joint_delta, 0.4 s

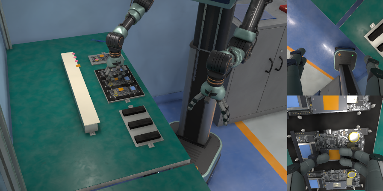R joints -23 25 100 24 -76 45, 289 -365 12, 0 0 -100, 76 -65 0, 19, tips 0 -20 130, 12 15 131, -12 16 130. L joints 21 -4 93 -4 -114 90, 514 215 202, 0 0 -100, 0 -100 0, 126, tips 0 75 145, 12 -74 147, -12 -74 147. Torso joints 904. Base. Camera 1459 432 1004, -70 -37 -61, -49 87 4

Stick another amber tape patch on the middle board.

R500499498499501499505t500498500i500503500m500502500 B500500500
